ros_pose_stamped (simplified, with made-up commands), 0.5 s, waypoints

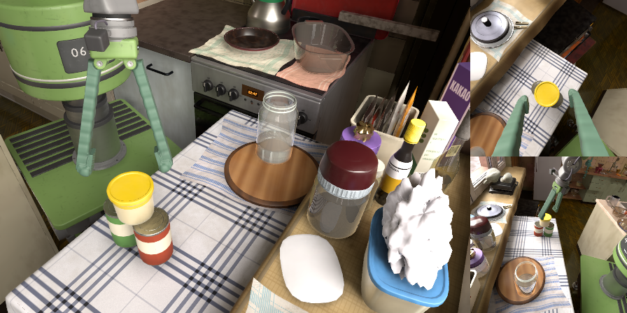R 666 -135 971, 21 -19 -96, -51 -86 6, 113. Camera 1147 -307 1397, -57 51 -65, 65 76 3
pose: {position: {x: 0.6662, y: -0.1348, z: 0.9709}, orientation: {x: 0.954, y: -0.261, z: 0.129, w: 0.067}}
gripper: {position: 0.1131}

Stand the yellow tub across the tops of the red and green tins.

pose: {position: {x: 0.6591, y: -0.1301, z: 1.0033}, orientation: {x: 0.955, y: -0.261, z: 0.125, w: 0.066}}
